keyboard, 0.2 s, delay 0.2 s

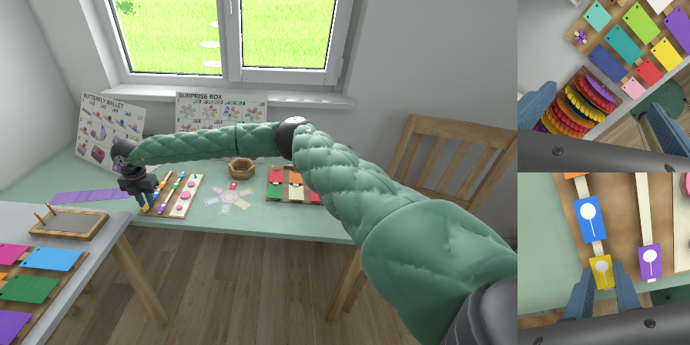R -391 593 600, 0 100 0, 100 0 -10, 23. L -708 246 -8, 0 100 0, 90 0 43, 110. Head -25 37. Camera 624, 0 60 80, 100 -1 0

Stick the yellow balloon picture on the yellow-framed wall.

R> d23 r13 w2 e8 x6
